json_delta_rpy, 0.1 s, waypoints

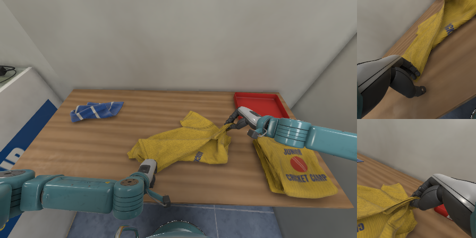R 491 -202 122, 19 43 -89, 98 0 21, 0, tips 15 39 125, 22 49 125, 4 46 125. L 319 98 16, 1 -1 -100, -100 0 -1, 32, tips 15 -24 124, 21 -71 126, 4 -70 125. Base. Head 0 50. Camera 137 0 580, 64 0 -77, 0 -100 0

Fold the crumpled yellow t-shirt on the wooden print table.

{"right": {"position": {"x": 0.2, "y": 0.1, "z": 0.1}, "thumb": {"thumb_x": 5.5, "thumb_y": 36.8, "thumb_z": -20.4}, "index": {"index_x": -3.6, "index_y": -25.7, "index_z": -14.2}, "middle": {"middle_x": 1.8, "middle_y": -10.6, "middle_z": -6.6}}, "left": {"position": {"x": -2.3, "y": 1.1, "z": -3.1}, "rotation": {"roll": 0.2, "pitch": 0.7, "yaw": 0.0}, "thumb": {"thumb_x": 0.0, "thumb_y": -0.1, "thumb_z": 0.0}, "index": {"index_x": 0.0, "index_y": 1.1, "index_z": -0.9}, "middle": {"middle_x": 0.0, "middle_y": 1.0, "middle_z": 1.0}}, "base": {"forward": 0.0, "left": -0.1, "turn_left": 0.0}, "head": {"pan": 0.0, "tilt": -0.3}}
